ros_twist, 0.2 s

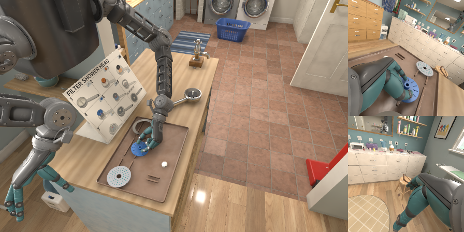R 312 -455 267, 32 -24 -92, -50 -86 5, 96, tips 15 -12 123, 21 106 124, 4 106 125, -13 107 122. L 337 -57 31, -57 -58 -58, -77 62 13, 19, tips 15 -23 124, 15 -70 125, 6 -43 74, -10 -40 66. Base. Camera 696 -547 784, -27 67 -69, 93 38 0

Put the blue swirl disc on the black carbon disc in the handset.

right_twist: {linear: {x: 0.000, y: 0.000, z: 0.000}, angular: {x: 0.00, y: 0.00, z: 0.00}}
right_gripper: {position: 0.096}
right_thumb: {thumb_x: 0.000, thumb_y: 0.000, thumb_z: 0.000}
right_index: {index_x: 0.000, index_y: 0.000, index_z: 0.000}
right_middle: {middle_x: 0.000, middle_y: 0.000, middle_z: 0.000}
right_ring: {ring_x: 0.000, ring_y: 0.000, ring_z: 0.000}
left_twist: {linear: {x: 0.001, y: 0.000, z: -0.022}, angular: {x: 0.00, y: 0.00, z: 0.00}}
left_gripper: {position: 0.018}
left_thumb: {thumb_x: 0.000, thumb_y: 0.000, thumb_z: 0.000}
left_index: {index_x: 0.000, index_y: 0.000, index_z: 0.000}
left_middle: {middle_x: 0.000, middle_y: 0.000, middle_z: 0.000}
left_ring: {ring_x: 0.000, ring_y: 0.000, ring_z: 0.000}
cmd_vel: {linear: {x: 0.000, y: 0.000}, angular: {z: 0.00}}
